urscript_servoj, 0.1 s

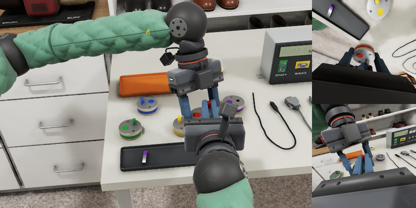R joints 84 -10 -88 84 -123 5 -155, 609 599 148, -2 100 -4, 100 2 2, 7. L joints -34 86 49 112 -76 90 -38, 595 604 114, 17 -28 -94, 86 51 0, 59. Torso joints 437. Camera 552 14 585, -8 80 -59, 100 6 -5
servoj([1.4598, -0.1672, -1.5391, 1.4597, -2.1483, 0.0796, -2.7065]) # right
rq_move(239) # right
servoj([-0.5994, 1.5047, 0.8629, 1.9551, -1.3201, 1.5641, -0.6619]) # left
rq_move(118) # left
set_torso([0.437])

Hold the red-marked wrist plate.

servoj([1.4508, -0.1671, -1.5407, 1.4587, -2.1537, 0.0778, -2.7104]) # right
rq_move(255) # right
rq_move(140) # left
